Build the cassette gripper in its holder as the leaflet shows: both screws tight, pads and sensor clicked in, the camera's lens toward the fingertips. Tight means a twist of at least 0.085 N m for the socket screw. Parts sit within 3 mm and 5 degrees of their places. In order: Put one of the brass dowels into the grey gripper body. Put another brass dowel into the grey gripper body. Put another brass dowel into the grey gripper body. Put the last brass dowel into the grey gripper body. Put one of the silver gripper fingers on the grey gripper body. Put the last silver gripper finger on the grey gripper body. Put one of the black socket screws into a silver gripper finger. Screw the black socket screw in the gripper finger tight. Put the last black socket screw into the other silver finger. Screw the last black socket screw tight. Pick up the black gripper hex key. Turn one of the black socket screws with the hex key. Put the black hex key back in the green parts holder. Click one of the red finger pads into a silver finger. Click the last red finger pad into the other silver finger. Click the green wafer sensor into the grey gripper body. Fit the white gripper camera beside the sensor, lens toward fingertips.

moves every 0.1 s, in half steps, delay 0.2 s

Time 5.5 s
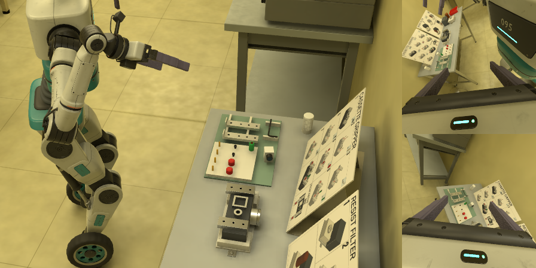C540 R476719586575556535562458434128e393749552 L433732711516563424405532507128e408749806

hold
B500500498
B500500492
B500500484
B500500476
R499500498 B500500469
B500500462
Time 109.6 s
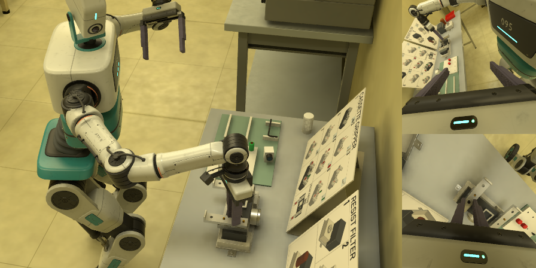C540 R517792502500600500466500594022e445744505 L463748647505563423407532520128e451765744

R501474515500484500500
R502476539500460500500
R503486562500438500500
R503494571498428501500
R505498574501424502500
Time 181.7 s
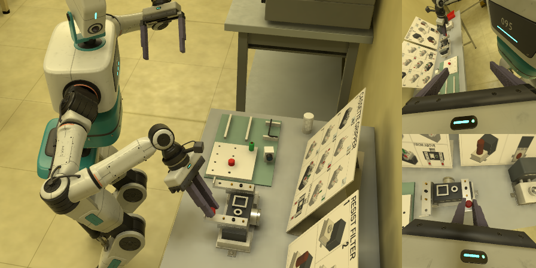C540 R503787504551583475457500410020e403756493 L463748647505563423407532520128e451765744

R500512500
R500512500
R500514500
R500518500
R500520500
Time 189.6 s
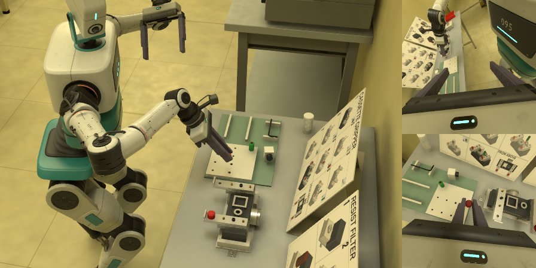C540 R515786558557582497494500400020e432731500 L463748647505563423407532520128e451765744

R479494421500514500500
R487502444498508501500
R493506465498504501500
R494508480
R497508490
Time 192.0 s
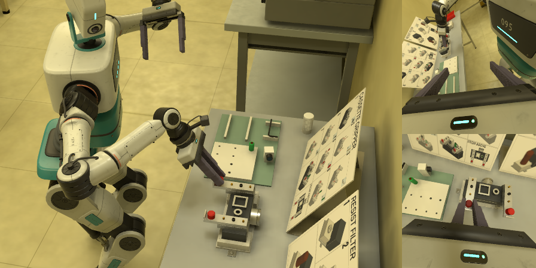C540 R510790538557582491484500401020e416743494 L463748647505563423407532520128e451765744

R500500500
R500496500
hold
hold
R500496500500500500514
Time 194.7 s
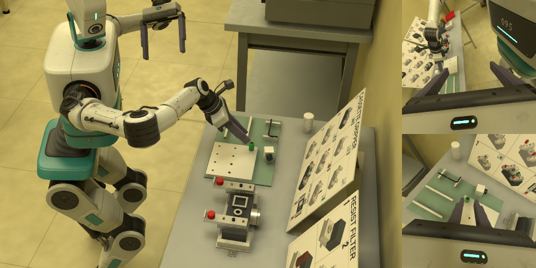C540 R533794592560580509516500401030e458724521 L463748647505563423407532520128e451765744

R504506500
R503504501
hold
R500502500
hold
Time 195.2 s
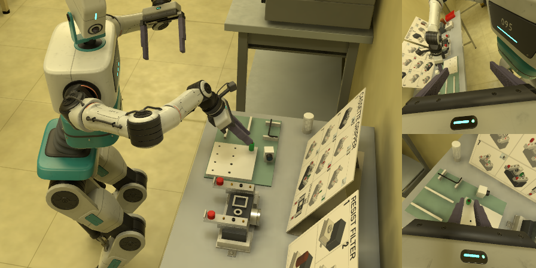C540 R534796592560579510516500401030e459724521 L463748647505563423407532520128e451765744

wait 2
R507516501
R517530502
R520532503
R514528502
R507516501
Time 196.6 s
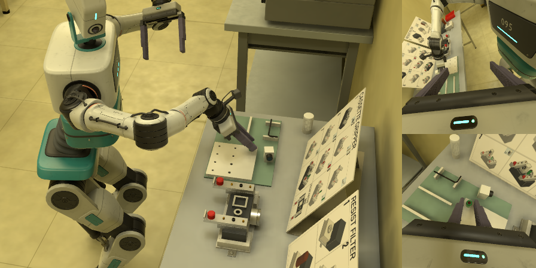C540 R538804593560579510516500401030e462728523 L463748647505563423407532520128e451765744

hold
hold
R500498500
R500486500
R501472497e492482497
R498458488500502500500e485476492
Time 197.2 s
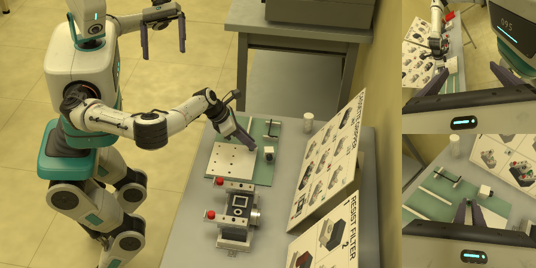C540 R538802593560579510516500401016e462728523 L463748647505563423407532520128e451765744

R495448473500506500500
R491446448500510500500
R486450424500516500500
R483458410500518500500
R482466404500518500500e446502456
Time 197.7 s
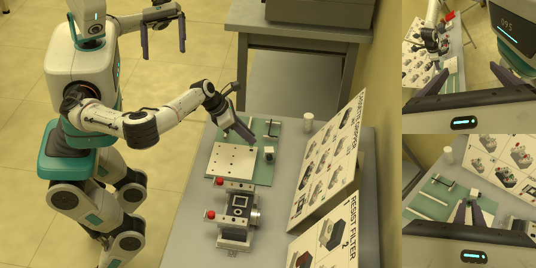C540 R536789582561579506509500400016e454724516 L463748647505563423407532520128e451765744

R483472401498520501500e444504457
R483478401498520501500e445514459
R482484399498520501500e446522460
R481488397500520500500e446526465
R482490399500520500500
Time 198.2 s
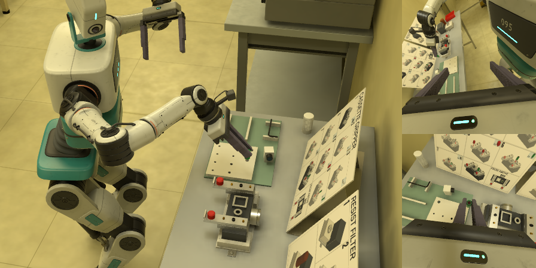C540 R530782554561579494491500400016e438727504 L463748647505563423407532520128e451765744

R482494399498518501500
R483498398498518501500
R482504399500518500500
R483508405500516500500
R486512417498512501500
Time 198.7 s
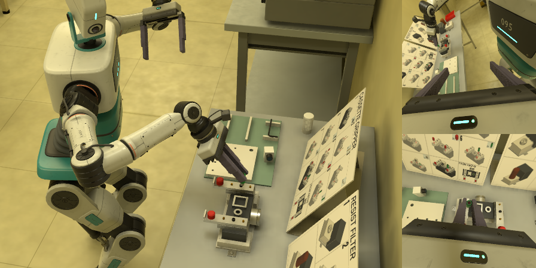C540 R525781526559579485474501404016e423737496 L463748647505563423407532520128e451765744

R489516440498506501500
R492518463
R497514481499502498500
R498510492
R499508498
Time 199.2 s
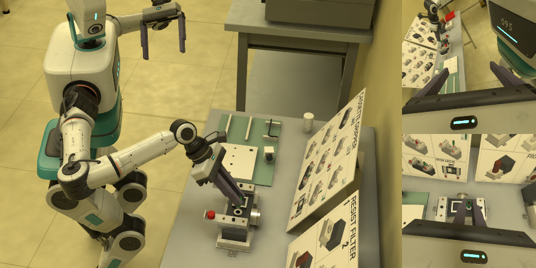C540 R522784511558579481468500405016e416744494 L463748647505563423407532520128e451765744

R500506500
hold
R500500500
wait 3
R500502500
R500504500
R500508500
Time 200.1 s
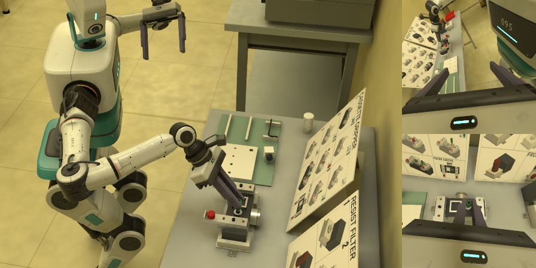C540 R522786511558579480468500405016e415744494 L463748647505563423407532520128e451765744

R500510500
R500510500
R498510501
R500514500
R500512500
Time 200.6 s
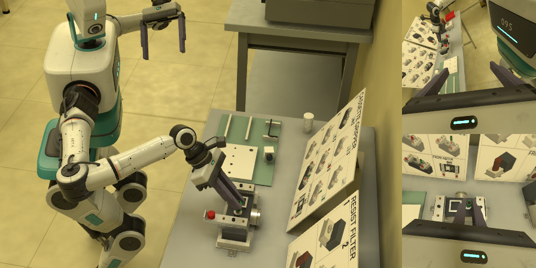C540 R522788511558579480468500405016e415745494 L463748647505563423407532520128e451765744

R500510500
R500510500
R500514500
hold
R500508500501500502500
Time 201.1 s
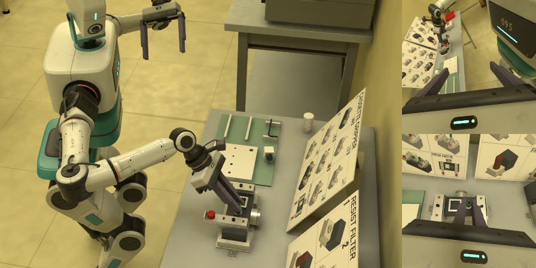C540 R522790511558579480468500405016e415745494 L463748647505563423407532520128e451765744

R500502500
R500498500
hold
hold
R500498500500500500515
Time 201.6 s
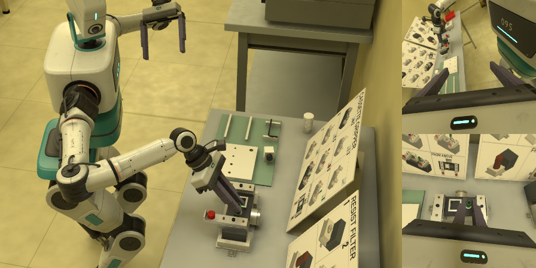C540 R522790511558579480468500405016e415745494 L463748647505563423407532520128e451765744

R500498500500500500514
hold
hold
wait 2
R498496501
R490482503
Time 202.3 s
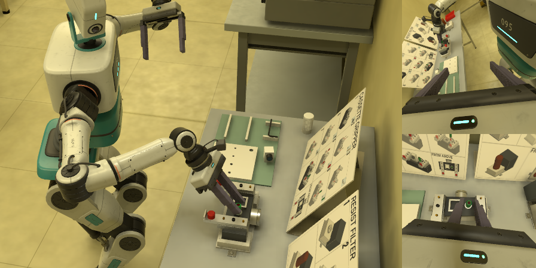C540 R522790511558579480468500405030e415745494 L463748647505563423407532520128e451765744

R486470512
R491470531501496502500
R501474554501492502500
R515484578500488500500e537466510
R525496593500486500500e551452516
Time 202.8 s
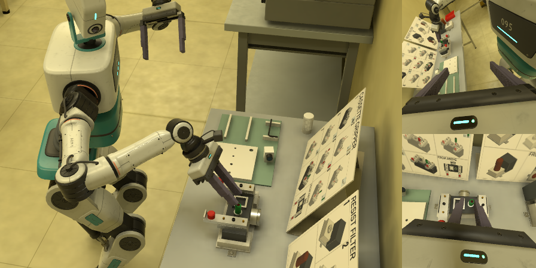C540 R520783518558579482471500404030e416743494 L463748647505563423407532520128e451765744

R532500596500484500500
R533506598500484500528
R534510597500486500500
R536510596502486499500
R535512594502486499500
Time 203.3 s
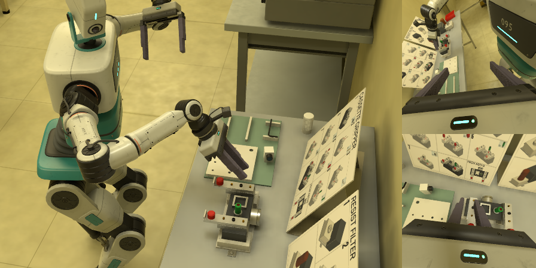C540 R529784544560579490484499401034e433731501 L463748647505563423407532520128e451765744

R537514593502486499500e561468545
R539518593501486497500
R540520590499486498500
R540524581500490500500
R535526568502494499500
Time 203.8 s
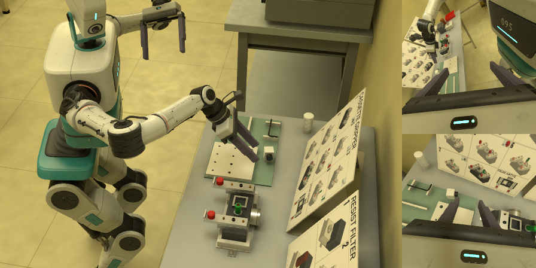C540 R540788570561579498497499400058e452724514 L463748647505563423407532520128e451765744

R526524545502496499500
R519520524
R513514511
R507510505
R504506500
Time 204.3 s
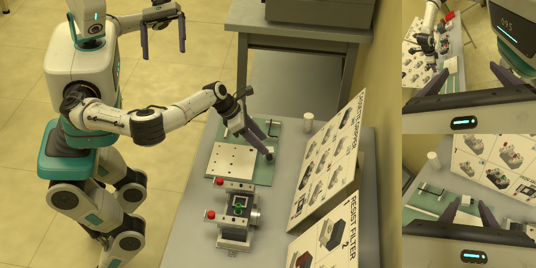C540 R547794582561579500500500400058e461725523 L463748647505563423407532520128e451765744

R502504499
hold
hold
R500500500
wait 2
R509518500500498500500e505502506
R518534500
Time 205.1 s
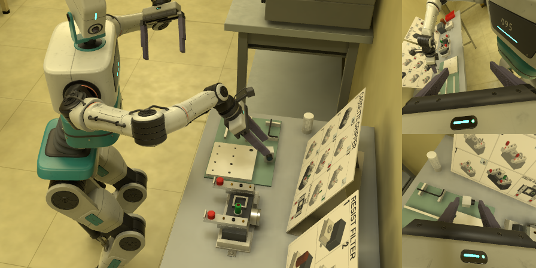C540 R547795582561579500500500400058e461725523 L463748647505563423407532520128e451765744

R521534501
R516526501
R509516500
R503508501499498498460
R500502500500498500460
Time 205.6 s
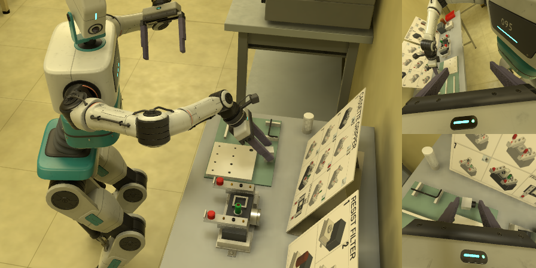C540 R551803582561579500501500400058e464728526 L463748647505563423407532520128e451765744

R500500500500500500460
hold
hold
R500500500500500500460
R500498500500500500490
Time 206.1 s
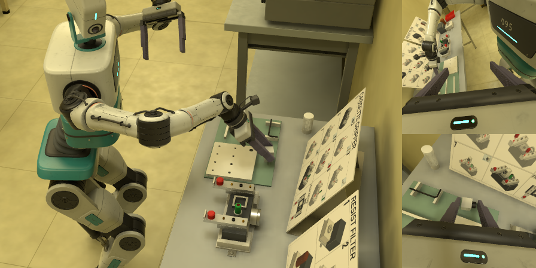C540 R552803582562579501501500400043e464729526 L463748647505563423407532520128e451765744

R500488500500500500490
R499472498500502500490
R495452491500508500500
R490438480500520500500e489468501
R478432457500542500500e488456508
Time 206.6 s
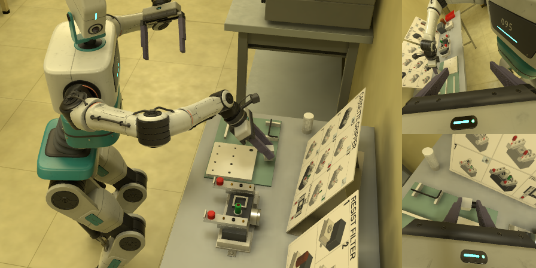C540 R551799581561579500500500400043e463726525 L463748647505563423407532520128e451765744

R469436435500564500500
R462446423500576500500
R460458419498578501500
R460470417498578501500
R459478416500580500500e508484525
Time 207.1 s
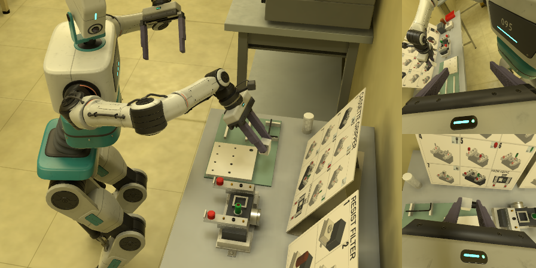C540 R544782566554579470450501413043e462717529 L463748647505563423407532520128e451765744

R458486414500580500500e509490522
R457488412498578501500e510500515
R456496410498578501500e509508509
R455504408500576500500e508512503
R455514413498568501500
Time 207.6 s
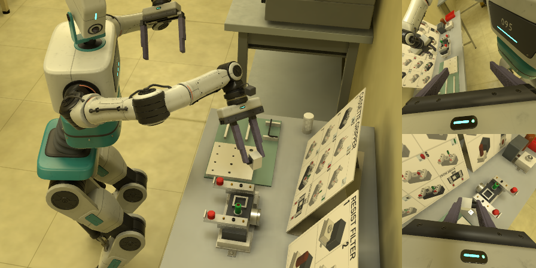C540 R532777543518579441404500471043e464715533 L463748647505563423407532520128e451765744

R460522422498556501500
R471526443500532500500
R485526467500512500500
R493520486
R497514495
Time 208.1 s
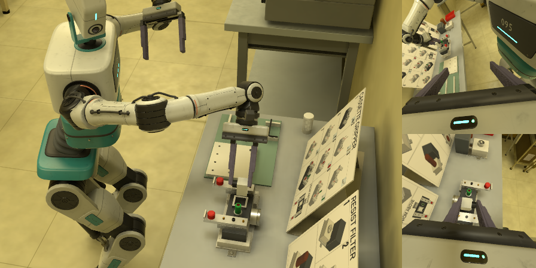C540 R522782522488579440402500520043e463720529 L463748647505563423407532520128e451765744

R499508498
R500506500
hold
R500500500
hold
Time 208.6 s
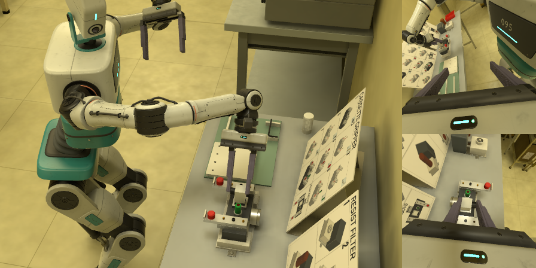C540 R521786521487579440402500520043e463721528 L463748647505563423407532520128e451765744

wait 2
R500500500
R502504499
R501508497
R500510500
R500510500
R500510500
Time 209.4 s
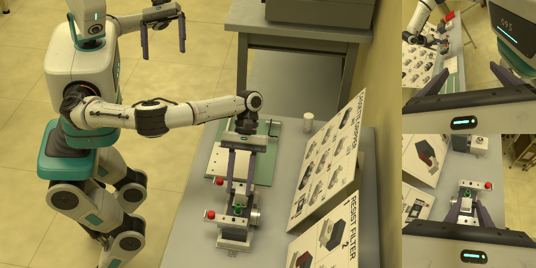C540 R521787521487579440402500520043e463722528 L463748647505563423407532520128e451765744

R500510500
R500512500
R500510500
R500506500
hold
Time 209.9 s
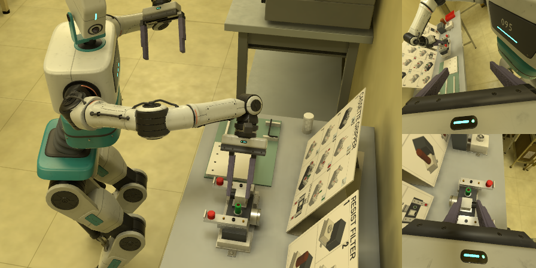C540 R521790521487579440402500520043e464723528 L463748647505563423407532520128e451765744

hold
R500502500500500500514
R500502500500500500509
hold
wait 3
R501496502
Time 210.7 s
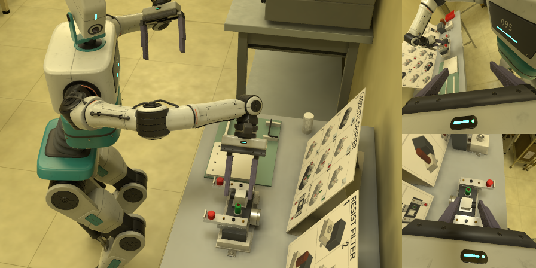C540 R521790521487579440402500520052e464723528 L463748647505563423407532520128e451765744

R502484508
R502468517
R502452526500496500500
R498442530500490500500
R488440529502480499500
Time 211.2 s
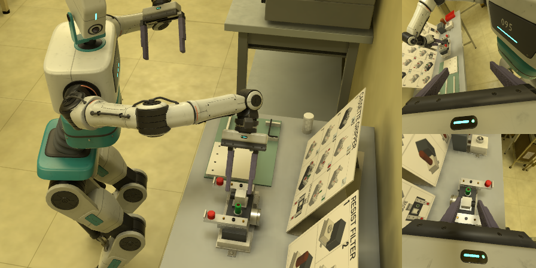C540 R522784524488579439402500519052e464721530 L463748647505563423407532520128e451765744

R476444524503472501500
R472456515503468501500
R469466509503466501500
R467474506503466501500e452484459
R466478504503466501508
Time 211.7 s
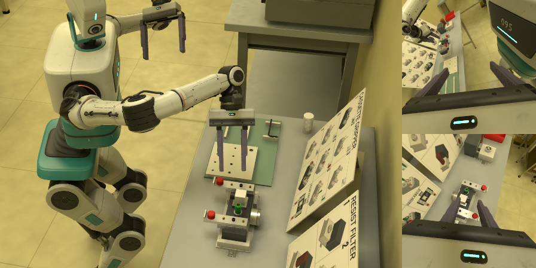C540 R515770530505580440400500492052e454714522 L463748647505563423407532520128e451765744

R463480503503468501500
R462480501504468503500
R462482501502470504500
R462484501501476502500
R469486500501482502500
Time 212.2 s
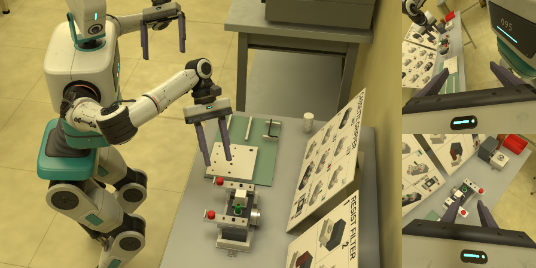C540 R505764531523581446408500461060e441714511 L463748647505563423407532520128e451765744

R476488501501490502500
R485490501501496502500
R489492501
R493496499
R496498500
